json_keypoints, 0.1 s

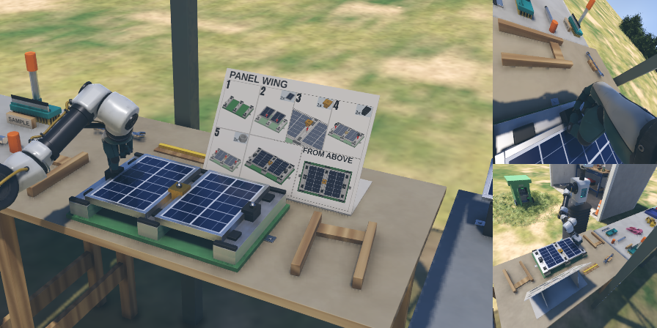R 558 -402 72, 0 0 -100, 71 70 0, 1, tips 18 35 105, 19 59 108, 7 43 72, -10 40 64, -21 40 58. Base. Camera -516 -1292 811, 80 39 -47, 44 -90 2
{"arm": {"points": [558.2, -402.5, 191.6, 550.1, -409.5, 71.6, 565.4, -394.6, 71.6], "thumb": [18.0, 34.5, 105.2], "index": [18.6, 58.6, 107.6], "middle": [6.7, 43.1, 71.6], "ring": [-9.9, 40.3, 63.6], "little": [-21.0, 39.5, 57.6]}, "base": [0.0, 0.0, 0.000]}

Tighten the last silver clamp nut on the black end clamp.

{"arm": {"points": [556.9, -403.1, 192.1, 547.3, -406.5, 72.1, 565.9, -399.3, 72.1], "thumb": [18.0, 34.4, 104.7], "index": [19.0, 55.6, 106.1], "middle": [6.7, 43.1, 68.6], "ring": [-9.9, 40.3, 60.7], "little": [-20.3, 39.5, 55.9]}, "base": [-0.1, -0.1, -0.001]}
